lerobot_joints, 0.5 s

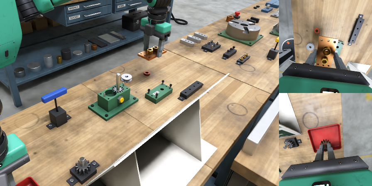R joints 106 50 -102 89 -80 90 -129, 645 -332 110, 0 0 -100, -23 -97 0, 13. L joints 119 48 -115 85 109 -88 -71, 649 349 159, 0 -1 -100, 97 -24 0, 58. Torso joints 534. Camera 985 -468 580, -34 74 -58, 88 46 7
{"right_j1.pos": 106.1, "right_j2.pos": 49.7, "right_j3.pos": -102.4, "right_j4.pos": 88.6, "right_j5.pos": -80.1, "right_j6.pos": 90.0, "right_j7.pos": -128.8, "right_grip.pos": 12, "left_j1.pos": 118.9, "left_j2.pos": 47.7, "left_j3.pos": -115.3, "left_j4.pos": 84.9, "left_j5.pos": 109.3, "left_j6.pos": -88.3, "left_j7.pos": -70.9, "left_grip.pos": 53, "t1.pos": 533.6}

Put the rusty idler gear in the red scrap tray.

{"right_j1.pos": 102.3, "right_j2.pos": 50.3, "right_j3.pos": -103.2, "right_j4.pos": 90.5, "right_j5.pos": -82.7, "right_j6.pos": 86.0, "right_j7.pos": -127.6, "right_grip.pos": 0, "left_j1.pos": 119.0, "left_j2.pos": 47.8, "left_j3.pos": -115.2, "left_j4.pos": 85.0, "left_j5.pos": 109.3, "left_j6.pos": -88.4, "left_j7.pos": -70.9, "left_grip.pos": 43, "t1.pos": 533.9}
